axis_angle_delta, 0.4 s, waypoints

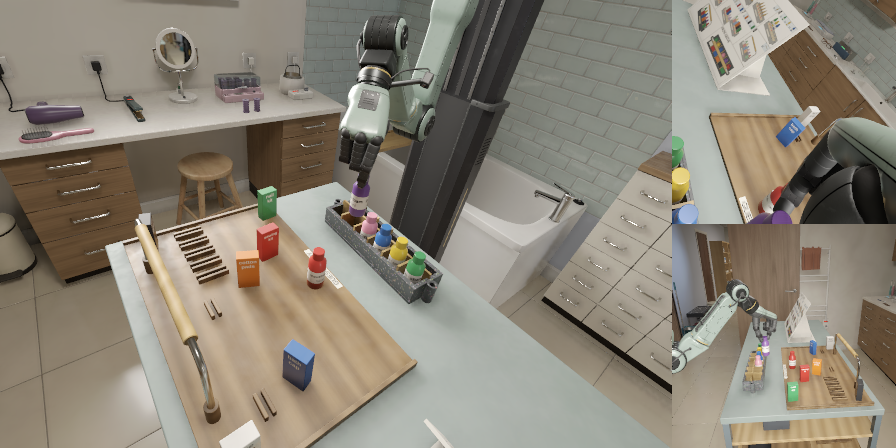R 511 168 204, 1 1 -100, 82 58 2, 8, tips 20 36 149, 21 73 150, 9 55 76, -14 51 67. Base. Camera 966 550 527, -57 -55 -61, -75 65 12

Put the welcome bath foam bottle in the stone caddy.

position: -4.2 -3.4 -2.9; rotation: -0.38 0.88 -0.29 0.9; gripper: 0.0; thumb: 0.1 1.0 -0.3; index: 0.1 -1.0 -0.3; middle: 0.0 0.0 0.0; ring: 0.0 -0.1 0.1
base: 0.0 0.0 0.0
